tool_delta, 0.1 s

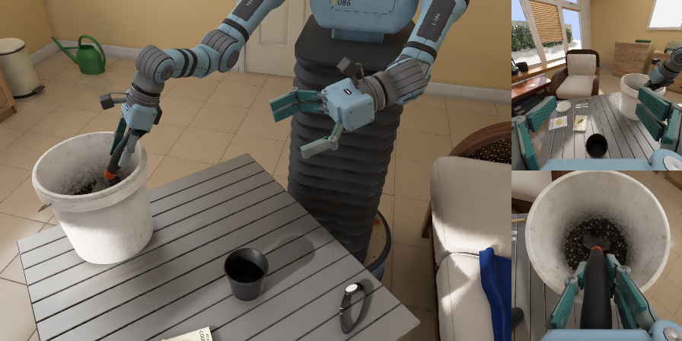R -311 564 750, -44 88 -15, -42 -6 90, 30. L 48 391 583, -92 25 -32, -33 -1 94, 120. Camera 806, -1 63 77, 100 1 0

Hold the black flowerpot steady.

R501500501500501500472 L500500501
